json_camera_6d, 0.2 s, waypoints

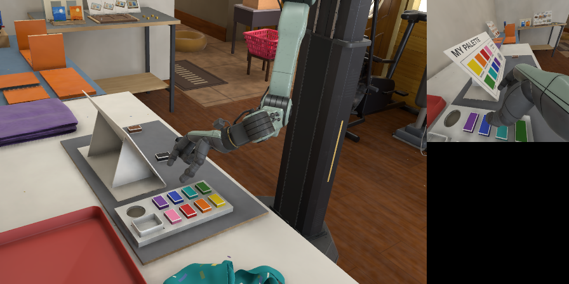R -99 74 1115, -63 77 6, -47 -44 77, 45, tips 19 12 149, 19 100 150, 8 53 89, -13 48 79. Base. Camera 689, 6 -88 -47
{"arm": {"position": [-0.099, 0.074, 1.115], "rotation": [-0.620, -0.453, -0.641, -0.468, -0.442, 0.765], "gripper": 0.045, "thumb": [0.019, 0.012, 0.149], "index": [0.019, 0.100, 0.150], "middle": [0.008, 0.053, 0.089], "ring": [-0.013, 0.048, 0.079]}, "base": [0.000, 0.000, 0.000]}

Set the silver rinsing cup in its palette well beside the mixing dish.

{"arm": {"position": [-0.094, 0.046, 1.159], "rotation": [-0.625, -0.426, -0.655, -0.487, -0.443, 0.753], "gripper": 0.044, "thumb": [0.019, 0.012, 0.149], "index": [0.019, 0.101, 0.150], "middle": [0.008, 0.053, 0.090], "ring": [-0.013, 0.048, 0.079]}, "base": [-0.001, 0.000, 0.000]}
